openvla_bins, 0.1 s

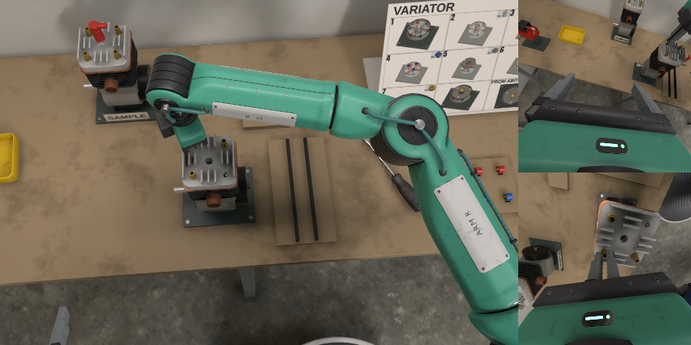R -134 -61 954, 1 37 93, 41 84 -34, 9. L -349 225 721, -15 -47 87, 98 -18 7, 110. Base. Camera 1113, -1 -37 -93

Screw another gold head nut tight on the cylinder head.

128 128 128 128 126 122 56 128 128 128 128 128 128 255 128 128 128
